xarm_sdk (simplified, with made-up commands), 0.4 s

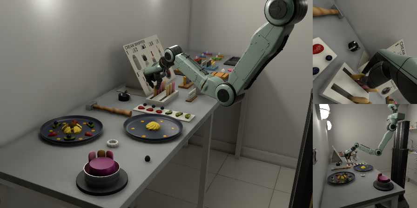R 677 -297 83, 1 -43 -90, 99 -13 7, 0, tips 19 42 149, 22 67 150, 8 52 87, -13 48 78. Base. Camera 35 1364 672, 33 -87 -36, -93 -37 3
arm.set_servo_cartesian([676.6, -297.4, 82.7, 175.3, 25.1, 80.2])
arm.set_gripper_position(0)
arm.move_thumb(19.5, 41.7, 149.0)
arm.move_index(21.8, 66.6, 150.4)
arm.move_middle(7.9, 52.1, 87.5)
arm.move_ring(-13.2, 48.4, 77.8)
base.move(0.0, 0.0, 0.0)

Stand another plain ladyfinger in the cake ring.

arm.set_servo_cartesian([676.4, -297.4, 108.1, 175.3, 25.1, 80.2])
arm.move_thumb(20.4, 50.5, 147.0)
arm.move_index(22.8, 58.6, 148.5)
arm.move_middle(8.2, 52.1, 82.1)
arm.move_ring(-13.2, 48.4, 73.4)
base.move(0.1, 0.0, 0.0)
